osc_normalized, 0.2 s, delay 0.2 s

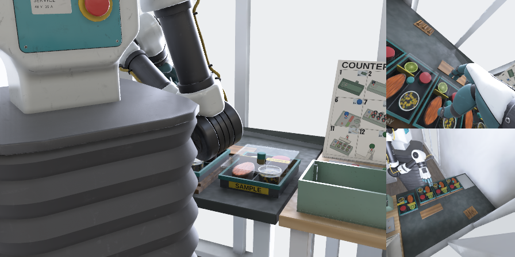R 296 -353 182, 0 0 -100, 52 -86 0, 80, tips 15 -1 124, 23 94 126, 6 94 125, -10 40 66, -22 39 60. Base. Camera -667 174 439, 81 -52 -28, -54 -84 -2

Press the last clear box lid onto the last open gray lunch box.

done
